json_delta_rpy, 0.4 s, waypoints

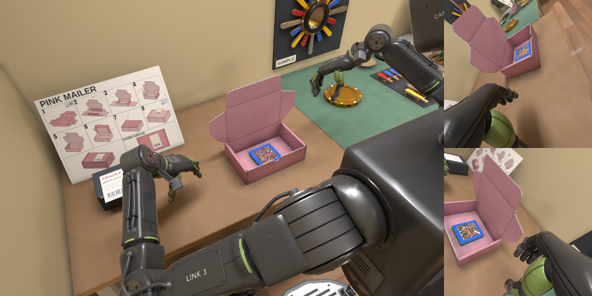R 516 -208 199, -8 13 -99, 85 53 0, 42, tips 15 18 125, 21 75 125, 4 75 125, -12 76 122, -28 78 110. L 457 318 97, 5 2 -100, -45 89 -1, 96, tips 15 10 123, 21 -104 125, 4 -105 125, -13 -105 121, -28 -102 104. Base. Camera -115 400 786, 67 -25 -70, -41 -91 -8

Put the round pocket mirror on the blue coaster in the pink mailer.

{"right": {"position": {"x": 0.0, "y": 0.6, "z": 0.1}, "rotation": {"roll": -0.1, "pitch": 0.0, "yaw": 0.0}, "thumb": {"thumb_x": -0.1, "thumb_y": 0.2, "thumb_z": 0.0}, "index": {"index_x": 0.0, "index_y": -0.1, "index_z": 0.0}, "middle": {"middle_x": 0.1, "middle_y": -0.3, "middle_z": 0.8}, "little": {"little_x": 0.0, "little_y": 0.1, "little_z": 0.0}}, "left": {"position": {"x": -50.1, "y": 159.1, "z": -19.0}, "rotation": {"roll": 0.3, "pitch": 0.3, "yaw": 9.4}, "thumb": {"thumb_x": -0.6, "thumb_y": 1.1, "thumb_z": -0.5}, "index": {"index_x": 0.1, "index_y": -0.4, "index_z": -0.5}, "middle": {"middle_x": -0.1, "middle_y": 0.2, "middle_z": 0.0}, "ring": {"ring_x": 0.0, "ring_y": 0.1, "ring_z": 0.0}, "little": {"little_x": -0.4, "little_y": -1.7, "little_z": -0.4}}}
